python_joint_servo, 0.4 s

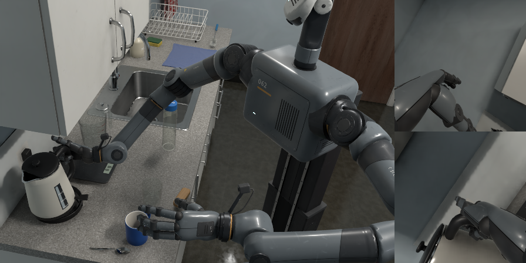R joints 18 54 -53 56 -71 -46 -109, 655 -482 201, 98 21 3, 21 -97 -10, 0, tips 67 95 79, 25 47 81, 6 36 59, -13 45 68. L joints 35 80 -48 110 -110 -12 -106, 576 95 456, 27 -93 -27, -92 -17 -34, 96, tips 17 13 122, 29 -106 123, 6 -107 125, -18 -107 121. Torso joints 941. Camera 928 632 1162, -50 -62 -60, -81 58 8
right.servo_j([0.323, 0.939, -0.926, 0.971, -1.241, -0.796, -1.911])
right.gripper.move(0.000)
right.move_thumb(0.067, 0.095, 0.079)
right.move_index(0.025, 0.047, 0.081)
right.move_middle(0.006, 0.036, 0.059)
right.move_ring(-0.013, 0.045, 0.068)
left.servo_j([0.614, 1.390, -0.840, 1.926, -1.926, -0.201, -1.855])
left.gripper.move(0.096)
left.move_thumb(0.017, 0.013, 0.122)
left.move_index(0.029, -0.106, 0.123)
left.move_middle(0.006, -0.107, 0.125)
left.move_ring(-0.018, -0.107, 0.121)
torso.move(0.941)

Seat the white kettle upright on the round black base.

right.servo_j([0.301, 0.961, -0.923, 0.992, -1.249, -0.806, -1.882])
right.move_thumb(0.066, 0.095, 0.079)
right.move_index(0.025, 0.047, 0.075)
right.move_middle(0.006, 0.037, 0.056)
right.move_ring(-0.014, 0.046, 0.065)
left.servo_j([0.606, 1.399, -0.836, 1.934, -1.923, -0.208, -1.855])
